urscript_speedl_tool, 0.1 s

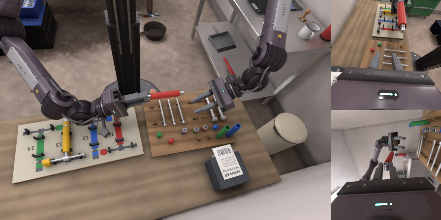R -11 510 323, 95 -20 23, 20 98 5, 17. L 177 562 332, -79 59 -19, -24 0 97, 33. Base. Camera 1522, 10 87 48, 99 -11 0

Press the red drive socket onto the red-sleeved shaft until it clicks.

speedl(in_tool([0.000, 0.000, 0.000, 0.00, 0.00, 0.00]), a=5) # right
rq_move(255) # right
speedl(in_tool([-0.108, -0.063, 0.010, -0.02, -1.26, 0.03]), a=5) # left
rq_move(179) # left
set_base([0.000, 0.000, 0.00])
